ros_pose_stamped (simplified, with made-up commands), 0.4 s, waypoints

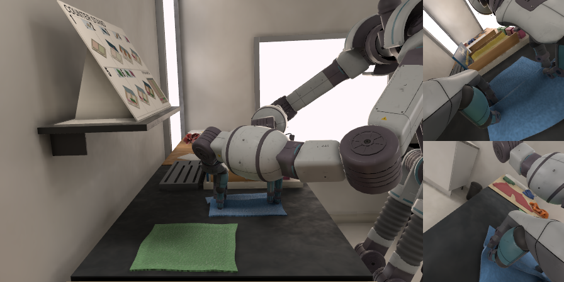R 473 115 30, 0 1 -100, 0 100 1, 0, tips 22 41 153, 30 61 154, 6 60 153. L 655 117 23, 1 -1 -100, 1 100 -1, 21, tips 22 -36 154, 30 -77 156, 6 -77 155. Base. Camera 597 1208 434, 7 -98 -18, -100 -7 -4
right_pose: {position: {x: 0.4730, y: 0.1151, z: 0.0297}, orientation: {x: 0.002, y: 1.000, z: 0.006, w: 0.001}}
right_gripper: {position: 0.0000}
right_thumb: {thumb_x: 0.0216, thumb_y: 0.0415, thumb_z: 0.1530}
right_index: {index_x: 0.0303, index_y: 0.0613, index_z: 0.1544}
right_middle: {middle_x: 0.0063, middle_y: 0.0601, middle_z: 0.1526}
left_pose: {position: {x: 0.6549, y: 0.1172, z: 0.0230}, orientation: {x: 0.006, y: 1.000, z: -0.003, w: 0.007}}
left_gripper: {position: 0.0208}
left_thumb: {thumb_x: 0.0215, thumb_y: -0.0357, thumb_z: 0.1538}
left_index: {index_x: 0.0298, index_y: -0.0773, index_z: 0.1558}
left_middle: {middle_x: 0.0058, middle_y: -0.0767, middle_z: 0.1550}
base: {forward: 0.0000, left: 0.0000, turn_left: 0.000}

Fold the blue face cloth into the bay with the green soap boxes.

right_pose: {position: {x: 0.4732, y: 0.1152, z: 0.0296}, orientation: {x: 0.002, y: 1.000, z: 0.006, w: 0.001}}
right_thumb: {thumb_x: 0.0234, thumb_y: 0.0583, thumb_z: 0.1479}
right_index: {index_x: 0.0289, index_y: 0.0495, index_z: 0.1494}
right_middle: {middle_x: 0.0064, middle_y: 0.0578, middle_z: 0.1514}
left_pose: {position: {x: 0.6550, y: 0.1181, z: 0.0214}, orientation: {x: 0.006, y: 1.000, z: -0.002, w: 0.007}}
left_gripper: {position: 0.0000}
left_thumb: {thumb_x: 0.0216, thumb_y: -0.0455, thumb_z: 0.1530}
left_index: {index_x: 0.0298, index_y: -0.0640, index_z: 0.1542}
left_middle: {middle_x: 0.0057, middle_y: -0.0673, middle_z: 0.1540}
